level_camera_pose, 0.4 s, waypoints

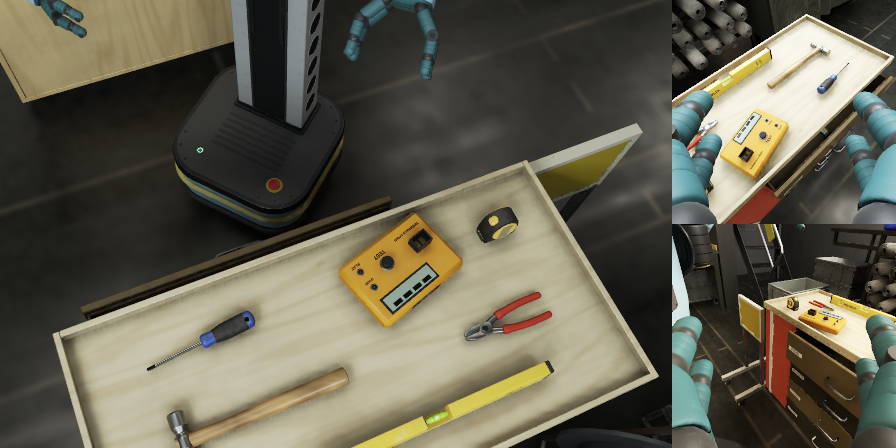R -341 968 869, 96 7 -27, -26 -7 -96, 112, tips 19 -66 131, 19 66 131, -19 66 131, -19 -66 131. L 139 862 682, -24 51 -83, -94 9 33, 99, tips 19 57 131, 19 -58 132, -19 -58 132, -19 58 132. Camera 2083, 6 90 43, 100 -7 0
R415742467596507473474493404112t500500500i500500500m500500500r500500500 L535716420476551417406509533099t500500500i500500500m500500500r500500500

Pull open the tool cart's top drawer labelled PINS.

L524733413476572435413514547068t500484500i500516500m500516500r500484500
